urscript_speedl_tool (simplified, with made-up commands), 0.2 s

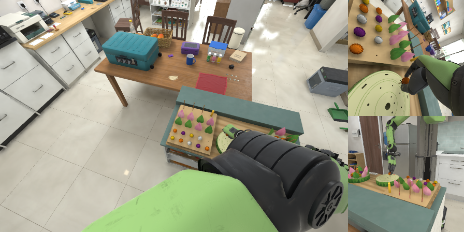R 359 783 342, 29 94 15, -53 2 85, 10, tips 15 33 124, 15 71 125, 6 45 63, -10 42 57. Base. Head -28 58. Camera 896, 0 85 53, 100 0 0

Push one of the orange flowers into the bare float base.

speedl(in_tool([-0.106, -0.041, 0.067, 0.02, 0.05, 0.31]), a=5)
rq_move(255)
set_thumb([0.001, 0.006, -0.003])
set_index([0.000, -0.006, 0.000])
set_middle([0.000, 0.000, 0.000])
set_ring([0.000, 0.000, 0.000])
set_base([0.000, 0.000, 0.00])
set_head([0.00, 0.00])
